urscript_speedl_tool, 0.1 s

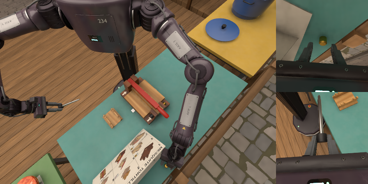R -526 700 222, 56 80 23, 38 0 -92, 25. L 99 843 -93, -20 87 -45, 92 0 -40, 46. Base. Camera 880, -7 91 40, 100 8 0

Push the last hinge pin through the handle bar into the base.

speedl(in_tool([0.000, 0.000, 0.000, 0.00, 0.00, 0.00]), a=5) # right
rq_move(255) # right
speedl(in_tool([0.015, 0.005, 0.052, 0.00, 0.00, 0.00]), a=5) # left
rq_move(149) # left
set_base([0.000, 0.000, 0.00])
